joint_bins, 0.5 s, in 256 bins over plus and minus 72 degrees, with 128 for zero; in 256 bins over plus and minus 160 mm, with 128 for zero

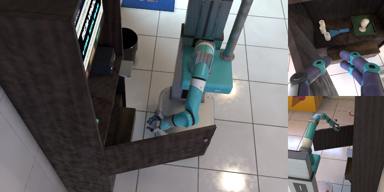R joints 9 47 75 147 -81 50, 514 -248 921, -9 -76 -64, -99 13 -3, 13, tips 0 -14 122, 10 13 123, -10 13 123. Torso joints 489. Camera 1223 -217 2234, -55 -5 -83, -12 99 2

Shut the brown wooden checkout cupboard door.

110 144 90 141 109 122 34 128 128 128 128 128 128 128 128 128 128
